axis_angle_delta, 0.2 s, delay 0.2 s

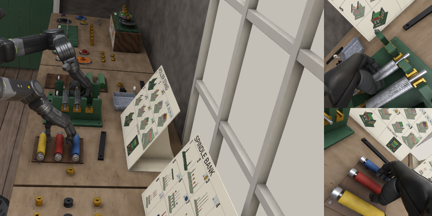R 476 -90 54, 0 0 -100, 95 30 0, 50, tips 15 15 125, 21 79 126, 4 80 126, -12 80 122, -28 82 109. L 460 222 68, -20 -3 -98, -96 -20 20, 21, tips 14 -30 124, 21 -65 125, 4 -65 125, -13 -65 122, -28 -64 109. Base. Camera 856 -1422 918, -1 90 -45, 98 9 15

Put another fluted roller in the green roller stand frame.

right position: 0.0 0.0 0.0; gripper: 5.0; thumb: 0.0 0.0 0.0; index: 0.0 0.0 0.0; ring: 0.0 0.0 0.0; little: 0.0 0.0 0.0
left position: 0.0 0.0 -0.1; rotation: 0.51 0.83 -0.22 0.1; gripper: 2.2; thumb: 0.0 0.1 0.0; index: 0.0 -0.1 0.0; middle: 0.0 -0.1 0.0; ring: 0.0 -0.2 0.0; little: 0.0 -0.1 0.0
base: 0.0 0.0 0.0
